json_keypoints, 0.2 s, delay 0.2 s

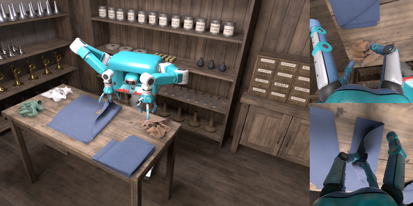R 326 -98 899, -1 -1 -100, 73 68 -1, 0, tips 0 -12 122, 75 0 122, 0 2 123, -76 0 121. L 554 283 1019, 0 0 -100, 38 -93 0, 55, tips 0 34 123, 95 0 110, 0 -34 123, -95 0 110. Base. Camera 1690 662 1774, -83 -24 -50, -30 95 3
{"right": {"points": [327.0, -97.1, 1018.5, 318.9, -105.1, 898.6, 333.8, -91.3, 898.4], "thumb": [0.0, -12.2, 121.9], "index": [74.9, 0.0, 121.9], "middle": [0.0, 1.6, 122.6], "ring": [-75.6, 0.0, 121.4]}, "left": {"points": [554.3, 283.0, 1139.0, 568.1, 248.9, 1018.8, 540.0, 317.9, 1019.2], "thumb": [0.0, 33.9, 123.0], "index": [95.0, 0.0, 109.7], "middle": [0.0, -34.1, 123.3], "ring": [-95.0, 0.0, 109.7]}, "base": [0.0, 0.0, 0.000]}

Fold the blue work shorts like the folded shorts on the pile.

{"right": {"points": [333.2, -76.1, 1018.7, 326.0, -84.0, 898.8, 339.4, -69.2, 898.7], "thumb": [0.0, 11.5, 105.3], "index": [75.0, 0.0, 121.8], "middle": [0.0, -30.4, 90.6], "ring": [-75.3, 0.0, 121.6]}, "left": {"points": [554.8, 276.5, 1139.1, 568.7, 242.3, 1018.9, 540.4, 311.6, 1019.2], "index": [96.9, 0.0, 108.6], "middle": [0.0, -34.4, 123.4], "ring": [-96.8, 0.0, 108.6]}, "base": [0.6, 4.4, -0.081]}
